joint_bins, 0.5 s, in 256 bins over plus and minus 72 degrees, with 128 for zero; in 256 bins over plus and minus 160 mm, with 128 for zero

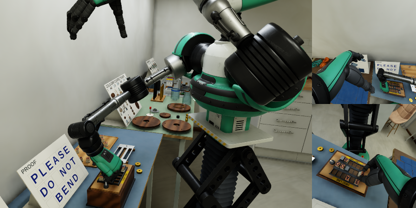R joints 61 8 -76 60 81 -101 -92, 413 -32 107, 5 -36 -93, -85 48 -23, 2, tips 15 35 125, 15 60 126, 7 45 62, -10 42 56, -22 42 51. L joints 102 43 -56 105 83 -95 68, 453 84 596, 0 -35 -94, -100 0 0, 96, tips 15 12 123, 21 -106 124, 4 -106 125, -13 -107 122, -28 -104 102. Torso joints 348. Base. Camera 524 677 611, -34 -89 -31, -94 34 6

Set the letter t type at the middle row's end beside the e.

123 137 134 137 132 135 121 0 128 128 128 128 128 128 128 128 128 128 128 128 128 128 128 128 128 128 128 128 128 128 255 128 128 128 128 128 128 128 128 128 128 128 128 128 128 128 128 128 128 128
